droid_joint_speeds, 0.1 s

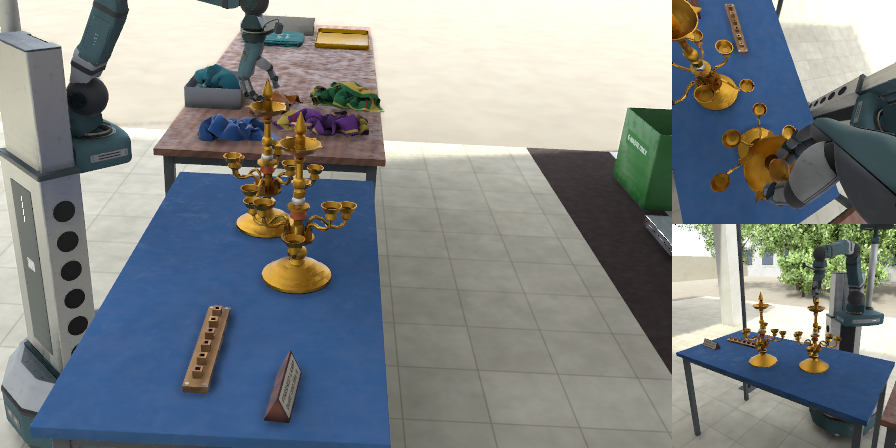R joints 53 16 85 80 141, 381 -406 401, 58 -15 -80, -78 20 -60, 37, tips 15 21 124, 21 73 125, 4 73 125. Torso joints 582. Base. Camera -851 -1948 931, 63 65 -42, 73 -68 4

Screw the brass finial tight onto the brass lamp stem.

[0.11, 0.16, -0.22, 0.07, -2.21, 0.61, 0.000, 0.000, 0.000, 0.000, 0.000, 0.000, 0.000, 0.000, 0.000, 0.000, 0.000, 0.000, 0.00]
